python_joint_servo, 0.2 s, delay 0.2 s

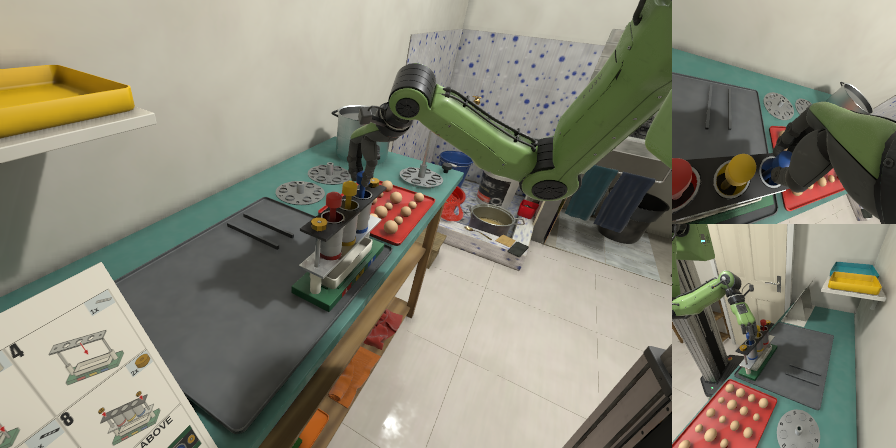R joints 1 28 120 -98 55, 439 -339 221, 0 3 -100, 64 -77 -2, 17, tips 15 29 124, 25 57 125, 5 64 123, -10 43 56. Torso joints 886. Base. Camera 316 339 545, 20 -81 -55, -95 -29 7
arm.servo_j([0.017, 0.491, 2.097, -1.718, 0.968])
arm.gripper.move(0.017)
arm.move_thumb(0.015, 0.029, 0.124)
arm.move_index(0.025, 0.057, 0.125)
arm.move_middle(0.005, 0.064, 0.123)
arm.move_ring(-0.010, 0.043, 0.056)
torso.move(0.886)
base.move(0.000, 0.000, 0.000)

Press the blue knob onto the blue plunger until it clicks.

arm.servo_j([0.001, 0.486, 2.060, -1.668, 0.960])
arm.gripper.move(0.002)
arm.move_thumb(0.020, 0.063, 0.109)
arm.move_index(0.020, 0.040, 0.118)
arm.move_middle(0.005, 0.048, 0.117)
